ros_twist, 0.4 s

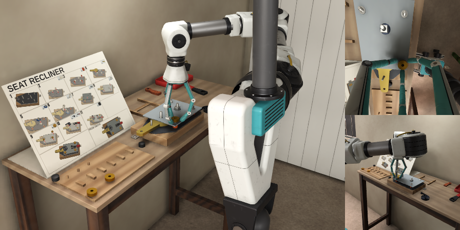R 423 -254 67, 0 0 -100, -91 41 0, 34, tips 0 -23 199, 20 12 199, -20 11 199. Base. Camera -307 791 708, 52 -73 -44, -81 -58 1

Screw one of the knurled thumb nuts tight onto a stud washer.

twist: {linear: {x: 0.000, y: 0.002, z: 0.000}, angular: {x: 0.00, y: 0.01, z: 1.95}}
gripper: {position: 0.035}
thumb: {thumb_x: 0.000, thumb_y: -0.002, thumb_z: 0.000}
index: {index_x: 0.000, index_y: 0.000, index_z: 0.000}
middle: {middle_x: 0.000, middle_y: 0.000, middle_z: 0.000}
cmd_vel: {linear: {x: 0.000, y: 0.000}, angular: {z: 0.000}}
